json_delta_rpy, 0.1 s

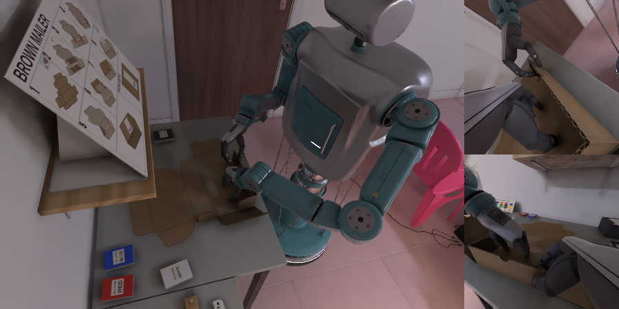R 379 -88 47, 8 61 -79, 99 -13 0, 10, tips 15 34 123, 21 62 124, 4 56 124. L 455 1 17, 26 -3 -97, 12 99 0, 36, tips 13 -11 124, 15 -80 125, 6 -43 73. Base. Camera 776 473 822, -38 -56 -73, -87 48 9

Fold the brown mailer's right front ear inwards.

{"right": {"grip": 0.08}, "left": {"grip": 0.44}}
